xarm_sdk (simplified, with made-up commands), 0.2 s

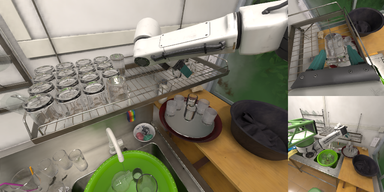R 955 -113 776, 10 -74 -67, -99 -14 0, 70. Base. Head -15 38. Camera 526 172 1014, 76 -21 -62, -26 -97 0
arm.set_servo_cartesian([954.9, -113.3, 775.5, -179.9, -48.3, -82.3])
arm.set_gripper_position(629)
base.move(0.0, 0.0, 0.0)
head.move(-15.1, 38.0)

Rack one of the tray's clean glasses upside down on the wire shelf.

arm.set_servo_cartesian([954.4, -113.2, 775.3, -180.2, -47.9, -82.1])
arm.set_gripper_position(267)
base.move(0.0, 0.1, 0.0)
